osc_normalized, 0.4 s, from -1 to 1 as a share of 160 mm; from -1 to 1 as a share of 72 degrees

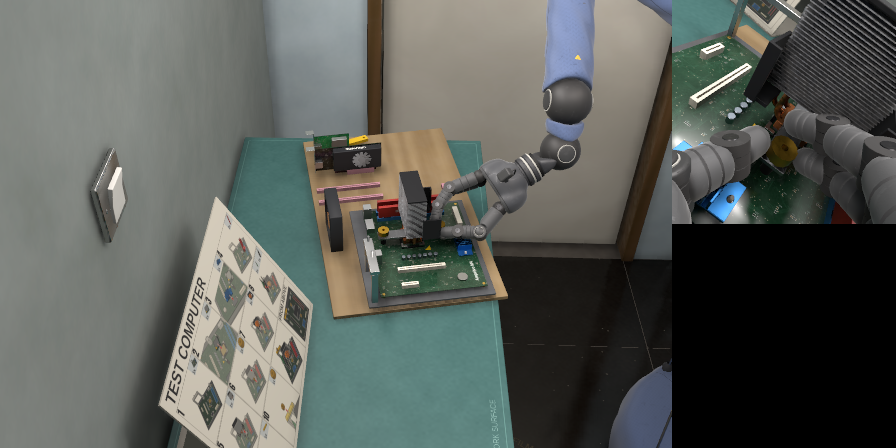R 755 9 866, 83 36 -42, 53 -74 41, 13, tips 0 -22 176, 15 9 178, -15 18 178. Base. Camera 830 1218 1939, 8 -74 -67, -100 -9 -3

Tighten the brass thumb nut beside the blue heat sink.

[0.003, 0.005, -0.007, 0.004, 0.002, -0.105, 1.00, 0.000, 0.211, -0.111, 0.000, -0.155, -0.083, 0.000, -0.175, -0.089, 0.000, 0.000, 0.001]
